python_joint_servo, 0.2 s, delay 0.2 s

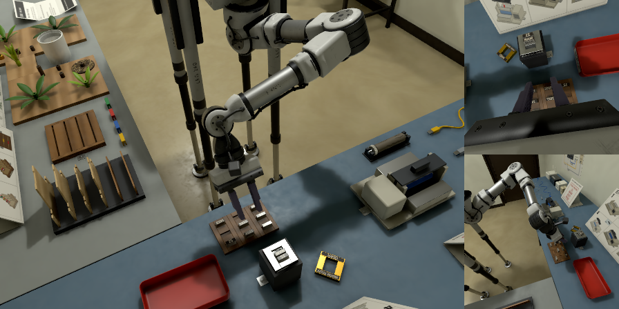R joints -24 112 97 117 110 79 -100, 732 -235 120, 58 4 -81, 5 -100 -1, 35. Torso joints 540. Base. Camera 1190 -418 873, -63 22 -75, 40 91 -8
arm.servo_j([-0.422, 1.951, 1.697, 2.034, 1.912, 1.372, -1.743])
arm.gripper.move(0.035)
torso.move(0.540)
base.move(0.000, 0.000, 0.000)

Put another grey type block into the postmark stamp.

arm.servo_j([-0.285, 1.859, 1.898, 2.262, 2.416, 1.638, -2.140])
torso.move(0.541)
base.move(0.000, 0.000, 0.001)
